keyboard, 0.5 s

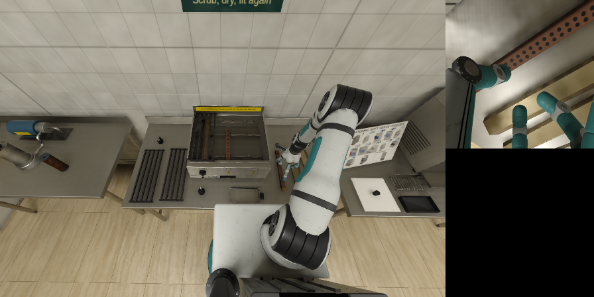R 397 937 493, 0 100 -1, 100 0 -1, 41, tips 0 -29 147, 112 -37 129, 17 23 146, -17 23 147, -112 -37 130. Base. Camera 1044, 0 84 54, 100 0 0

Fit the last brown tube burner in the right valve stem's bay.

> f21 s1 x1
